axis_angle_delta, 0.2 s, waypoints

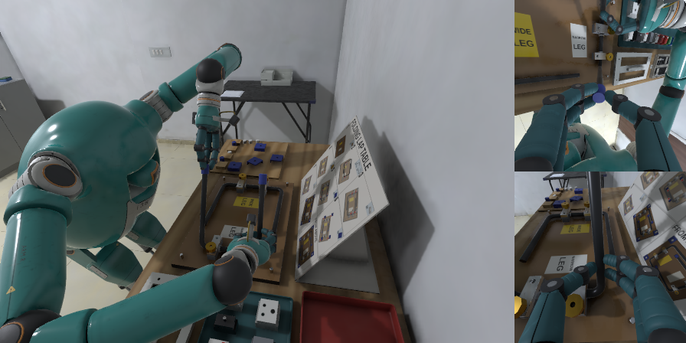R 548 -154 74, 2 87 -50, 100 -2 1, 7, tips 0 -12 145, 12 12 146, -12 12 146. L 391 -58 216, 0 -52 -86, -1 -86 52, 9, tips 0 14 145, 12 -11 146, -12 -13 147. Base. Camera 647 -591 563, -18 82 -55, 98 19 -4

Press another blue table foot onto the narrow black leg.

right position: -0.1 0.0 0.1; gripper: 0.0; thumb: 0.0 2.1 -1.1; index: 0.0 -1.7 -0.8; middle: 0.0 -1.7 -0.8
left position: -0.1 -0.1 -0.1; rotation: -0.89 -0.07 0.44 0.1; gripper: 0.0; thumb: 0.0 -1.6 -0.7; index: 0.0 1.0 -0.4; middle: 0.0 1.6 -0.6
base: 0.0 0.0 0.0
